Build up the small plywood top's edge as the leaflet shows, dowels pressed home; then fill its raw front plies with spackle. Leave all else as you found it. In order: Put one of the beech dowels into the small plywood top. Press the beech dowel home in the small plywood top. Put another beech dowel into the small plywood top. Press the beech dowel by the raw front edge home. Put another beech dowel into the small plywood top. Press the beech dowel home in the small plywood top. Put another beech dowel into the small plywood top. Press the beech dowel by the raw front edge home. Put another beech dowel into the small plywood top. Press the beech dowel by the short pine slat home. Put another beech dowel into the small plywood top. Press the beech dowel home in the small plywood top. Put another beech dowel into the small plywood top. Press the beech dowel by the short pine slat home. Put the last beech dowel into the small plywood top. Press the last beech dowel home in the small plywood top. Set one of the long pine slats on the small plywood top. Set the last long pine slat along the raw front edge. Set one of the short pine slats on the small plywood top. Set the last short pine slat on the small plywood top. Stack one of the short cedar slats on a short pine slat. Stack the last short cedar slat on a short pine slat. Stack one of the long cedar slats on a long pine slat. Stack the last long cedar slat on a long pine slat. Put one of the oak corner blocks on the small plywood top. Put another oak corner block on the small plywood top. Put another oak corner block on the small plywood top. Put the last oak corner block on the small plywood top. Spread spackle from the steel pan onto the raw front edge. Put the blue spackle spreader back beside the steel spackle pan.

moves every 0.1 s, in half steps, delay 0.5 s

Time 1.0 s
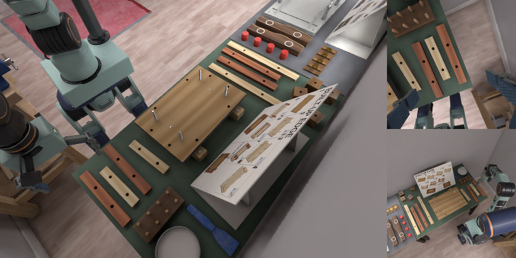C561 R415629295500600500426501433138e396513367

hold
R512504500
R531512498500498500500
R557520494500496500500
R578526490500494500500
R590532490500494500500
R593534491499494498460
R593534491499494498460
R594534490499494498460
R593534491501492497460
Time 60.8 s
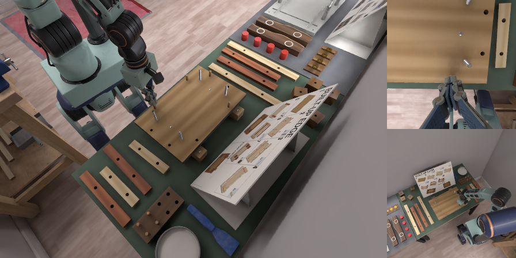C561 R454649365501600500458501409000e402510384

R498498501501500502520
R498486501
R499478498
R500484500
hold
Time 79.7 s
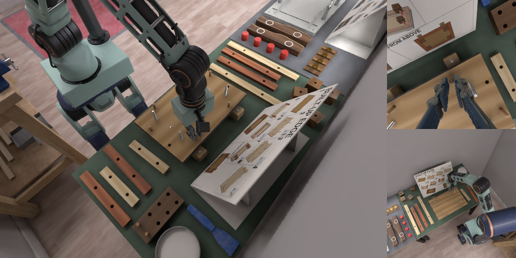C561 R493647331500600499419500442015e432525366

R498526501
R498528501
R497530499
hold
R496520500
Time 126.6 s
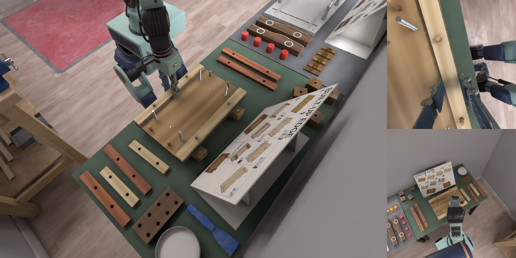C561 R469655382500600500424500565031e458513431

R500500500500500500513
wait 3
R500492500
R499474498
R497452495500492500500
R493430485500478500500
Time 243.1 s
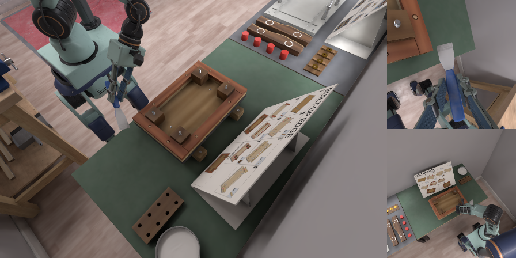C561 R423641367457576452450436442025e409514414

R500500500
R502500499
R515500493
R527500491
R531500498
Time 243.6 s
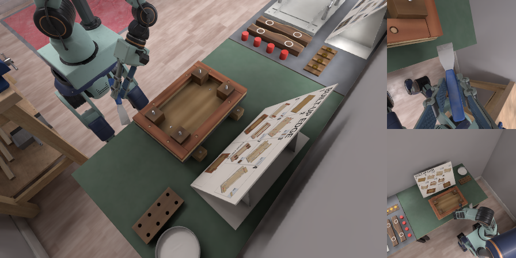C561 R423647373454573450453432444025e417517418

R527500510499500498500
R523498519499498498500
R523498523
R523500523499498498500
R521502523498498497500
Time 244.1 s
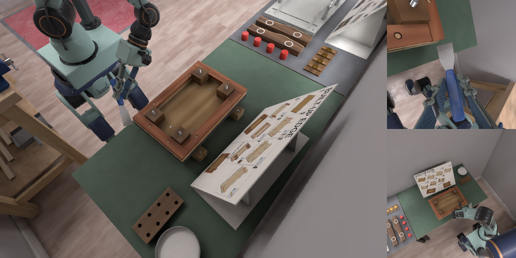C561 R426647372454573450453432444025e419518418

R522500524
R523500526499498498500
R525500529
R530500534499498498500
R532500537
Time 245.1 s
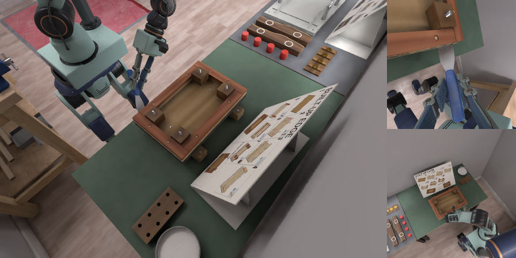C561 R439646384456573447453432444025e423521423

R534500540
R534500540
R536500541
R536500541
R535500539499498498500
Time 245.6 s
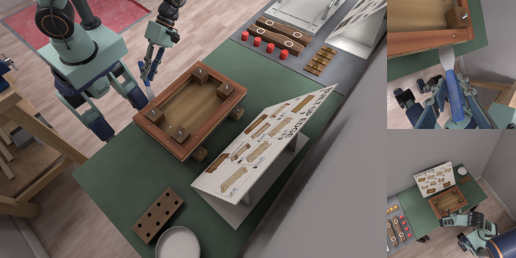C561 R448646395457573447453432444025e428524427

R534502540
R535502542
R534500540
R534500538
R535500539499498498500
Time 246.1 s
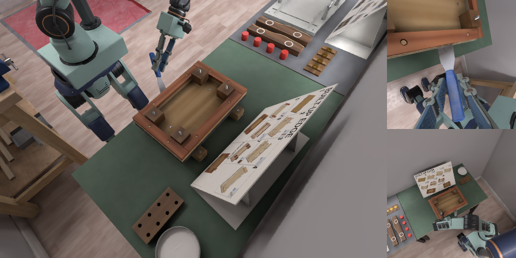C561 R457646406458573446453432444025e432528432

R534500540
R534500540
R535500539
R535500539499498498500
R535500539
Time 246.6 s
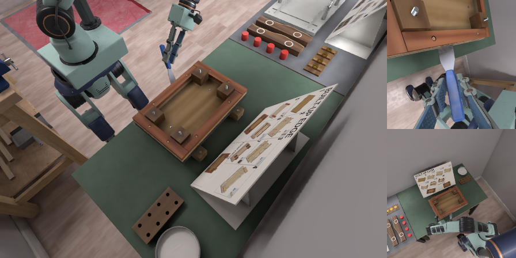C561 R467646417459573445453432444025e437533437

R536500541
R536502541
R534502540499498498500
R529500536
R526500531499498498500
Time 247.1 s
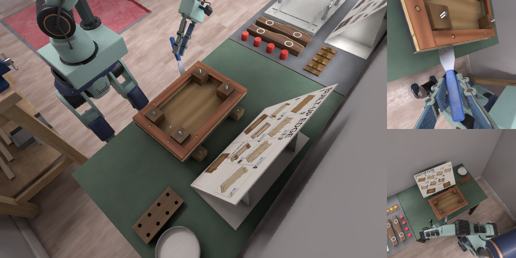C561 R476646428460573444453432444025e441539442

R524500528
R524500528
R523502526
R521500523
R513500513
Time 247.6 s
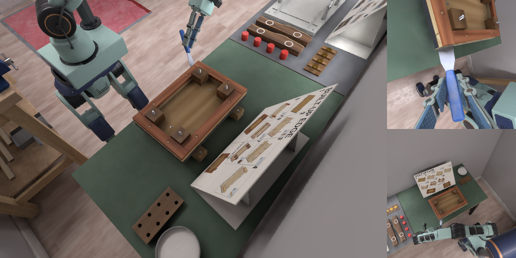C561 R485646439461573443453432444025e446547447

hold
hold
R493486516
R489466528501500497500
R490434518504502495500
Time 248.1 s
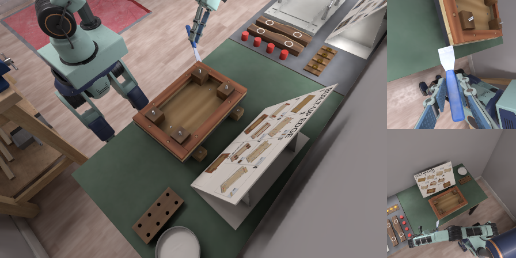C561 R492646447462573443454432444025e449555451

R493408492506504494500
R495402465508504493500
R494412448508504493500
R491432426508506493500
R487454409507504491500
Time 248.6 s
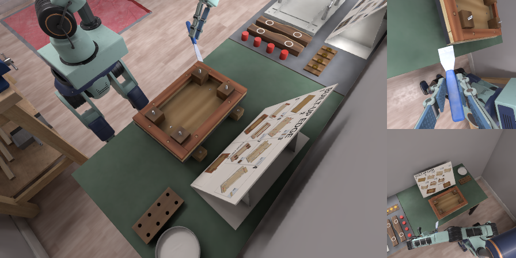C561 R491643450463573443453432444025e448553452

R487476401507504491500
R486492396507504491500
R488504395507504491500
R488508395507504491500
R485508394507504491500
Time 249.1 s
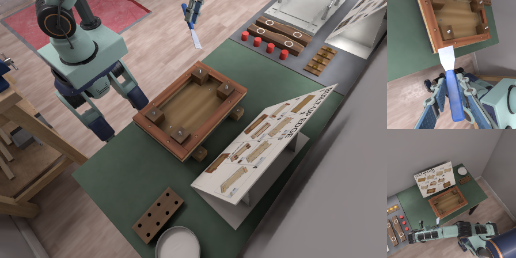C561 R489620440466580450446440441025e437535441

R485508394507504491500
R487510393505504490500
R487510393505504490500
R486510396505504490500
R486508396505504490500
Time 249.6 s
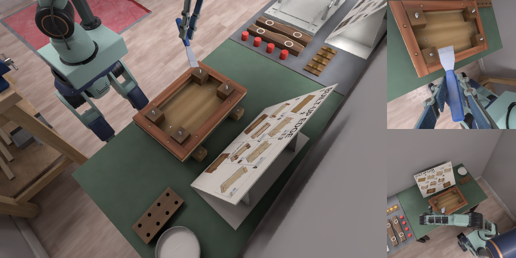C561 R485618412471586457439449439025e427523427

R486508396505504490500
R487510393505504490500
R487510393505504490500
R487510393504504491500
R485510394504504491500
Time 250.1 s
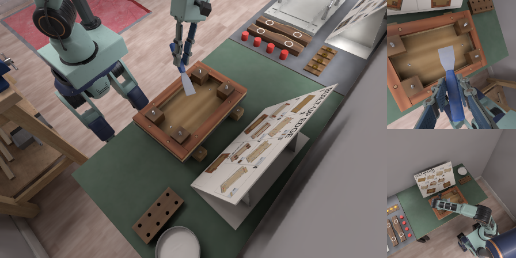C561 R482621383477591464432459439025e420518416

R485510394505504490500
R485508394505504490500
R487508393505504490500
R488510395504504488500
R485510394503504489500
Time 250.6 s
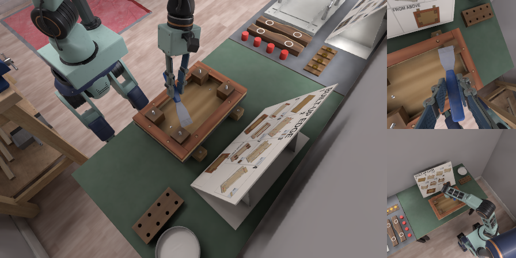C561 R478624354485594470427469440025e418518406

R485510394503504489500
R488510395503504489500
R487510393503504489500
R485510394504502488500
R485512394504502488500
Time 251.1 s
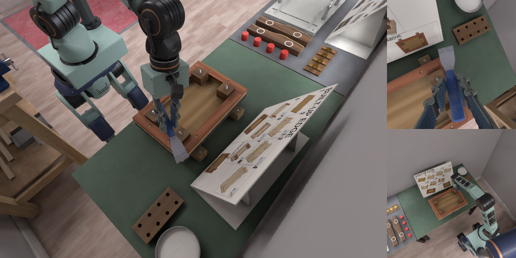C561 R475627325492597477422480441025e420521393

R488514395503504489500
R487520398503506489500
R488526402503504489500
R490536433502502492500
R496540470500502496500
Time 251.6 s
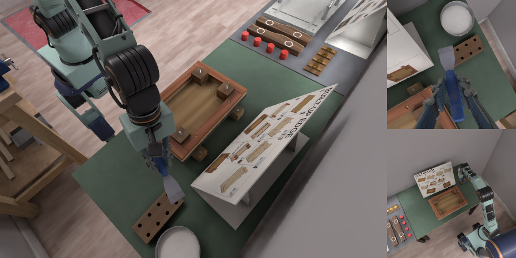C561 R471629296501598481418490443025e422530375

R501526495
hold
hold
hold
R502518499503500501500
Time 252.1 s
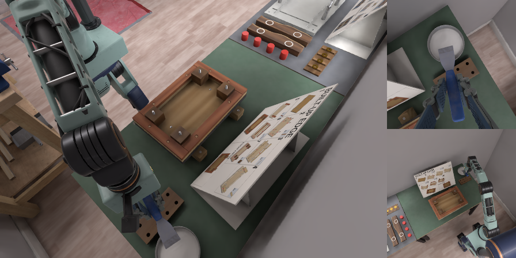C561 R468636271509599485416499446025e421545356

R502534499
R502542499503498501500
R500536500
R500528500
R498520501
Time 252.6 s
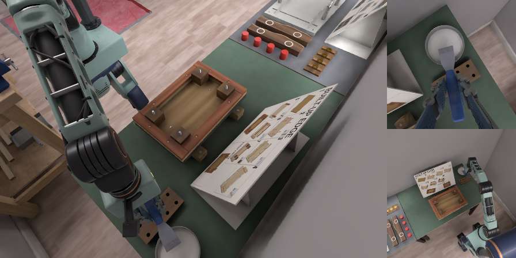C561 R468639270510598484416500446025e421545355

R498510501
hold
hold
hold
hold
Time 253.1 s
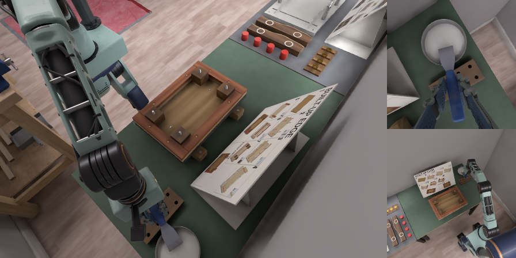C561 R469648270509599486416500445025e423550352

R500490500
R500482500
R500478500
R500478500
R500478500
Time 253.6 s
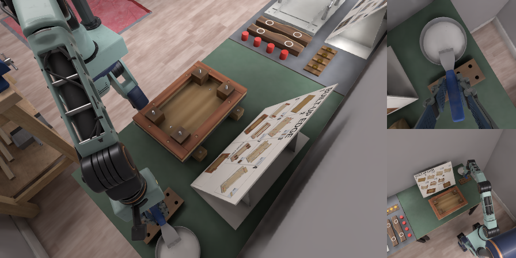C561 R469650270509599486416500445025e423550352

R500476500
R500478500
R499478503
R493474511499500503500
R486468527498498508500
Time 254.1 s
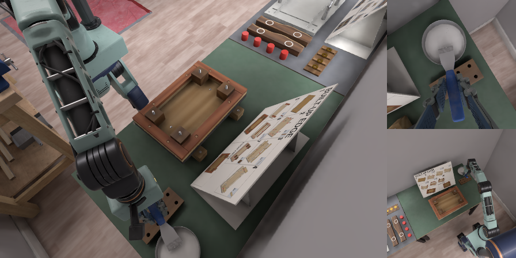C561 R469645270509599486416500445025e422549353

R473470556495496515500
R459480583494494518500
R450490595492494519500
R447496598494494520500
R449500598495494522500
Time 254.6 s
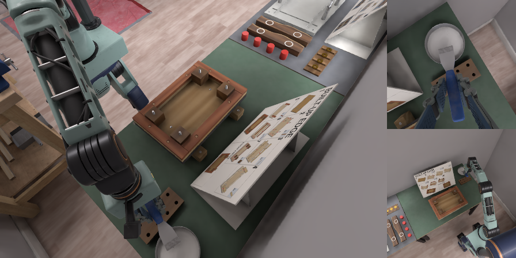C561 R468639271509599486416499445025e421546355

R449502598494494520500
R450504595492494521500
R450504595492494521500
R451504597494494520500
R451504597492494519500
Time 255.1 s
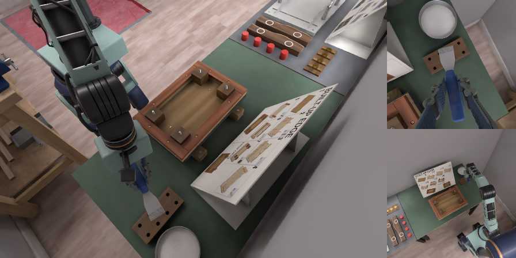C561 R457634292496598479420484442025e419529374

R453504596491494520500
R456504597491494520500
R457504599491496520500
R460506601491496520500
R467508604491494520500
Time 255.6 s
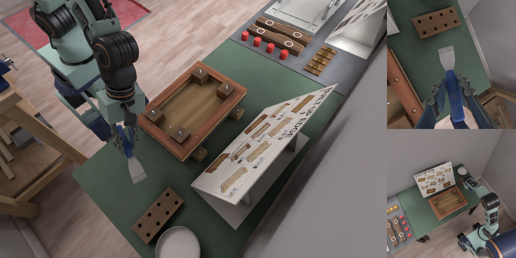C561 R443635319480594471428466439025e413518394

R473510603490494518500
R479516604490496518500
R485524600490496518500
R492534572492496514500
R496538540495498510500e560522527
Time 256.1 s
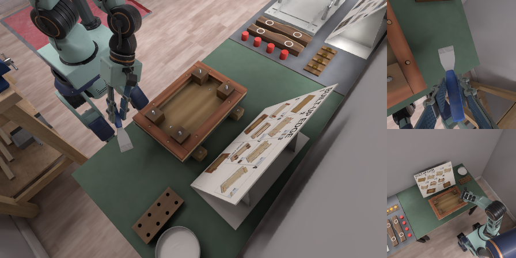C561 R430637345467586460439449440025e404513407

R499528517
hold
hold
hold
hold
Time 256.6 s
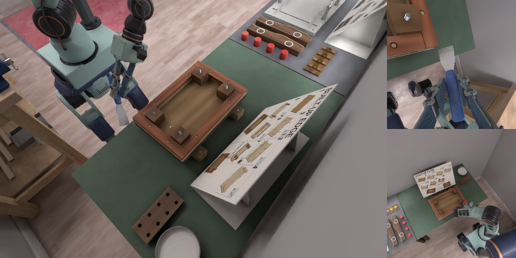C561 R425642370458575449452434443025e410514416

hold
R503500501
hold
hold
hold
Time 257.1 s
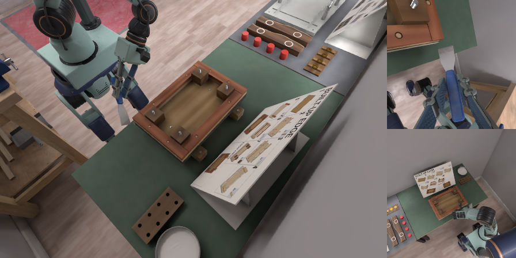C561 R424645372456574449453432443025e415516418

R515500493
R529500490
R531500498
R527500510499498498500
R523498519499496498500
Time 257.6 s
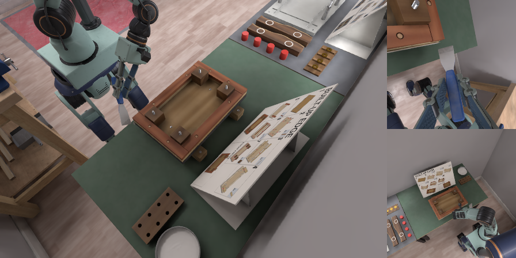C561 R425645373456574449453432443025e416516418

R522500524
R522500524499498498500
R522500524
R521500523499498498500
R522500524
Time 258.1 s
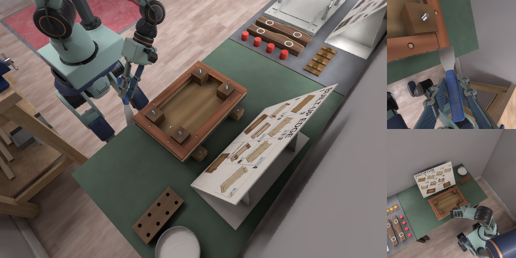C561 R431645372456574448453432443025e419518418

R526500531499498498500
R531500535
R532500537499498498500
R532500537499498498500
R533500539
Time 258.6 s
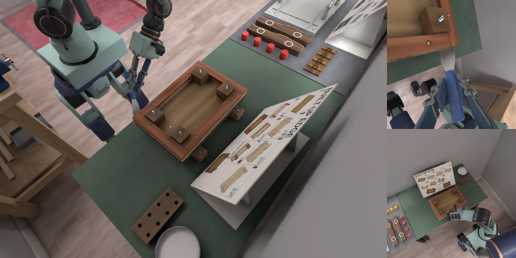C561 R436645379457573447453432443025e421519421

R533500539499498498500
R533500539
R535502539
R535500539
R535500539
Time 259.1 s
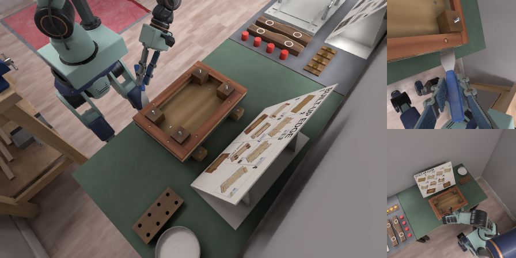C561 R444645388459573446453432443025e424521424

R535500542499498498500
R534500540
R534500540499498498500
R535502539
R535500539
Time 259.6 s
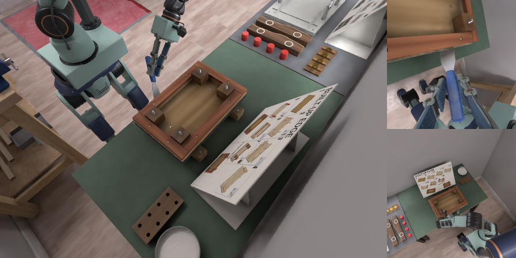C561 R454645399459573445454432444025e429525429

R535500539499498498500
R534500540
R534500540
R534502540
R535500539499498498500
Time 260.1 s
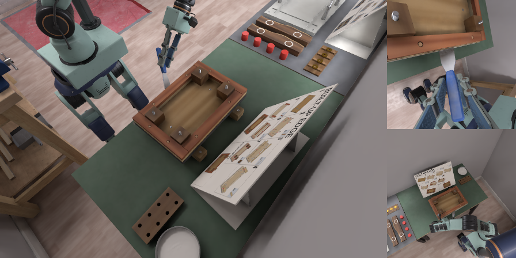C561 R463645410460573444454432444025e434529433

R535500539
R535500539
R535502542
R534502540499498498500
R534500540
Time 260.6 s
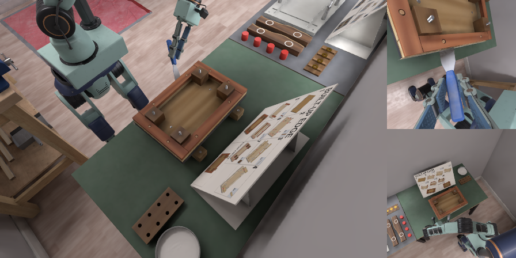C561 R472645421461573444454432444025e439535438

R534500540
R532500537
R527500530499498498500
R524500528
R523500526
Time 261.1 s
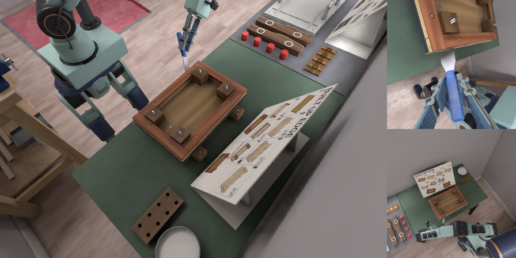C561 R482645433462573443454432444025e444543444

R523502526
R521502523
R513500513
hold
hold
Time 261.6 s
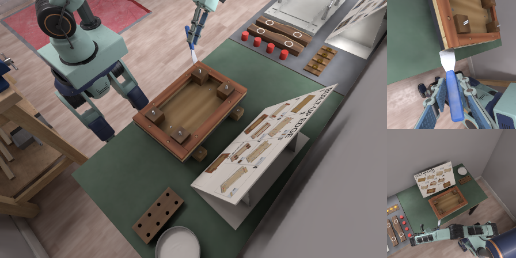C561 R490645442463573442454432444025e448551448

hold
R493484516
R488462526501498497500
R488432507502496492500
R492414472502496487500
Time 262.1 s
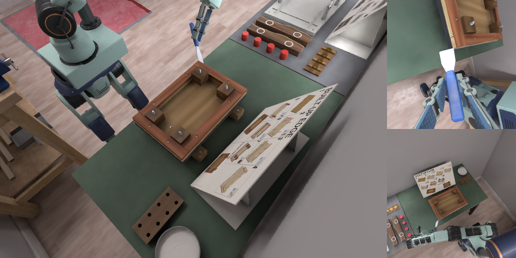C561 R494645447464573442454432443025e450555451

R493422434502498485500
R489444408501498486500
R486468396501496486500
R486484392501496486500
R487496389501496486500
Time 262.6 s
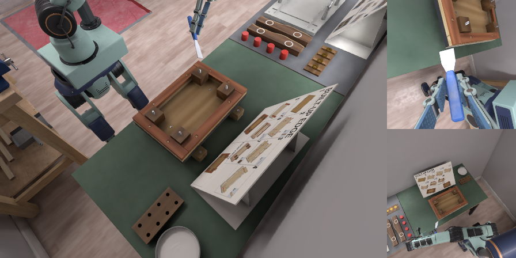C561 R492637450467574442453433442025e446549451

R488500391501496486500
R487502389502496485500
R487502389501496483500
R485502390500496484500
R486502392501496486500
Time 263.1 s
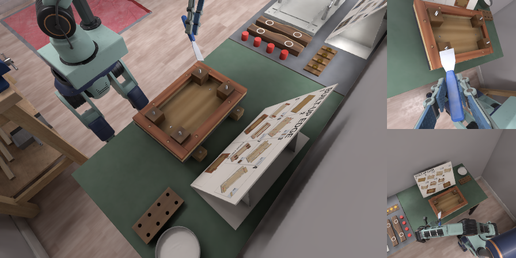C561 R489624426480579443445442439025e431528437

R487502389501496486500
R487502389500494484500
R487502389500494484500
R487502389501496483500
R487502389501496483500
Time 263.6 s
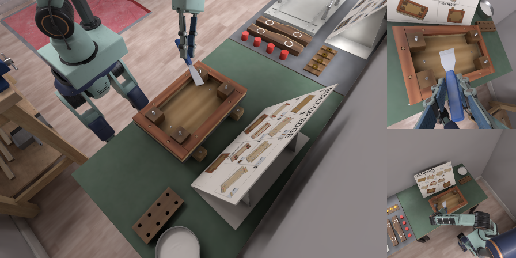C561 R485625395494582443440452437025e418518425

R488502391500496484500
R487500389500496484500
R486502387500496484500
R486502387500496484500
R487502389500496484500
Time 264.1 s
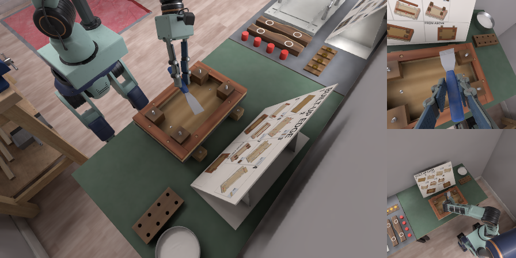C561 R482626365508583445436462433025e409514416

R488500388500496484500
R490502387500496484500
R494502394498496485500
R498502401498496485500
R508502402498496485500
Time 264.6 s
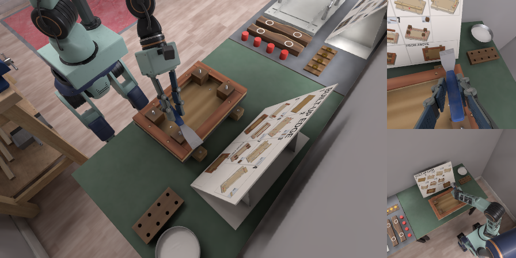C561 R478627335523581446434472431025e406513408

R519506395500496484500
R533510396500496484500
R550510400500496484500
R566518411499496482500
R576532424499496482500
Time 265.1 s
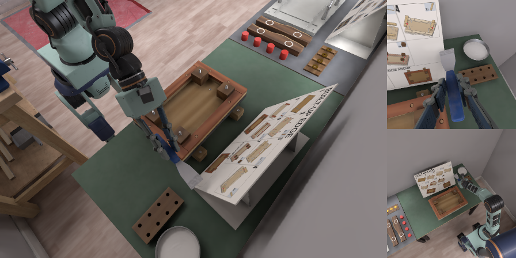C561 R476627306536577447433481428025e408516393

R572556441499494482500
R554580458499496482500e531576432
R534598475500496484500e533574443
R516608488498498489500e537570457
R509602499e537562468
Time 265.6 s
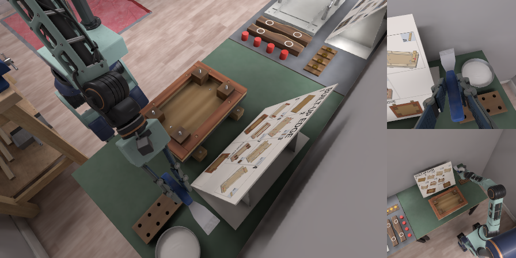C561 R486631280547571448434490426025e406527367

R504584502501500497500e533550480
R504552502e522532489
R501524502e511516496
Re503502501
hold
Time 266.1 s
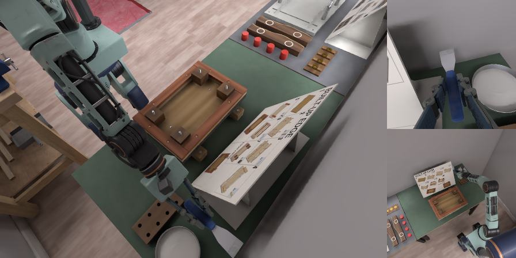C561 R498652270559564450436498423025e413546349

hold
R501512502501500502500
R500522500502500503500
R500522500502500503500
R500516500
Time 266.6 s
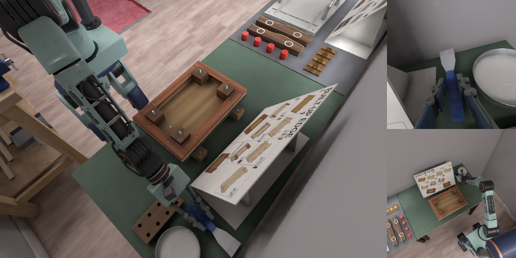C561 R499665270559563450436499423025e418554346

R500510500
R500508500
R500504500
hold
hold
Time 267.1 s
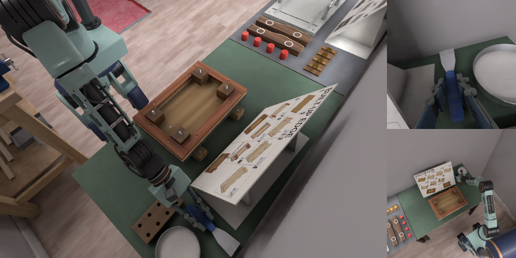C561 R499668270558565451436499423025e419556346

hold
hold
hold
R497502499
hold
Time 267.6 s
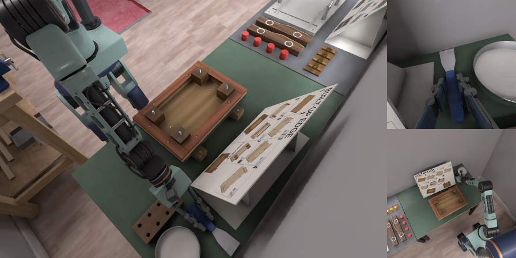C561 R499670270558565451436499423025e420557345

hold
hold
R500502500500500500512
hold
hold
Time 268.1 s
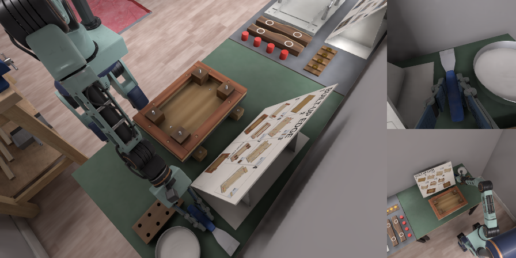C561 R499670270558565451436499423025e420557345

R503502501
R503498501
R503482501
R500458500
R494432494502498503500
